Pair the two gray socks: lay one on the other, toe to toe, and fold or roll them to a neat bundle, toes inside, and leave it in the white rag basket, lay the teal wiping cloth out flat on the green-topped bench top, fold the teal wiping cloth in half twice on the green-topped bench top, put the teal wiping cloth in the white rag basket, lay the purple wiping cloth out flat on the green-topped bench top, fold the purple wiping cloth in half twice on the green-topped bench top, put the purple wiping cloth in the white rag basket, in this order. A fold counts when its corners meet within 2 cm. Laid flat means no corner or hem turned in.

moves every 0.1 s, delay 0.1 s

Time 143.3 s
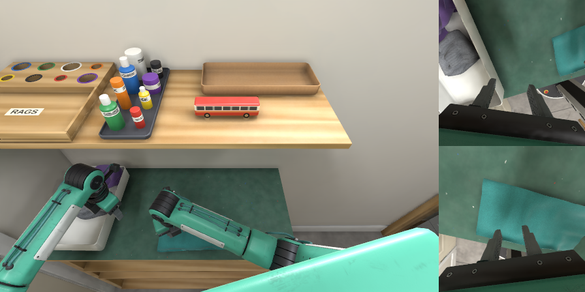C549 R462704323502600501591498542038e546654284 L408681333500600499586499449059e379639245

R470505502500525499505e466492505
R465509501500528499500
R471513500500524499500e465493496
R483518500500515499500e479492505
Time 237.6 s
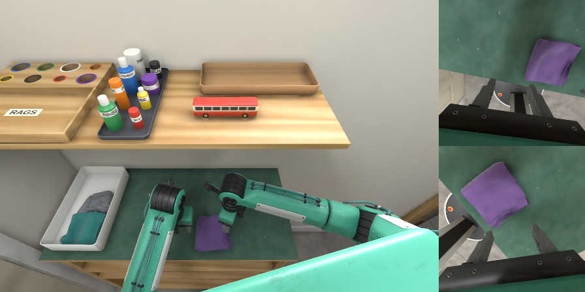C549 R510691328501600499539500592071e598638299 L466683318500600500600500503060e442660233

R486521497500480500500
R484529496500475500507
R489532497500478500500
R497531497500485501500
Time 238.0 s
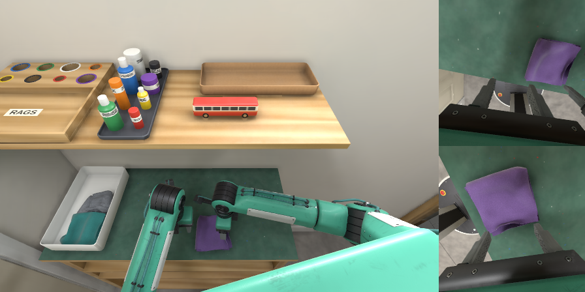C549 R505702327501600499509501600081e593639302 L466683318500600500600500503060e442660233

R504528497501492501500
R508523498
R507516499500500500500
R504509500
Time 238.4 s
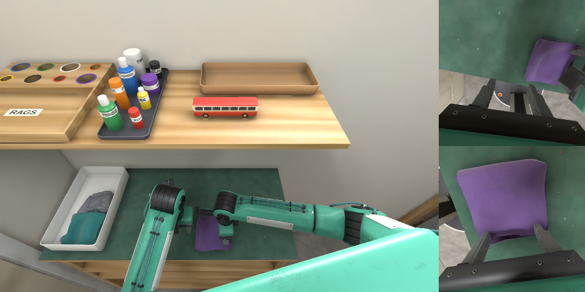C549 R507714326501600500498500600081e593640300 L466683318500600500600500503060e442660233

R501504499
hold
hold
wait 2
R501500499500501500506
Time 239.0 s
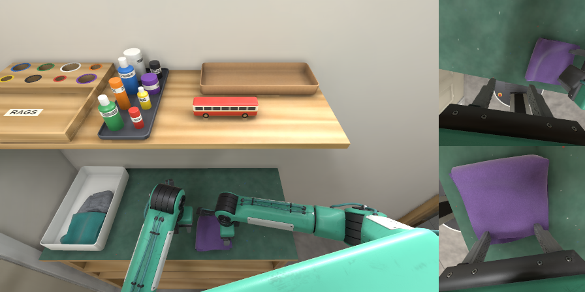C549 R507715327501600500498500600081e593640300 L466683318500600500600500503060e442660233

hold
R500501499
R500501499500501499500
R500500499
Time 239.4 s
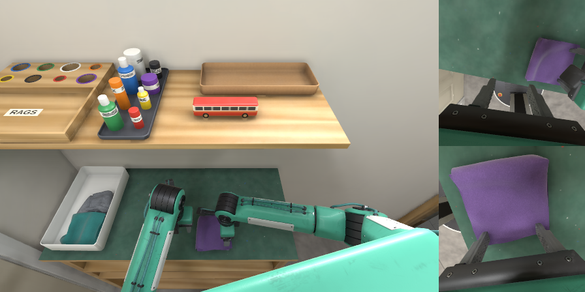C549 R507715327501600500499500600087e593640300 L466683318500600500600500503060e442660233

hold
hold
R500494499
R501486499500501501497
R505475501500501502500
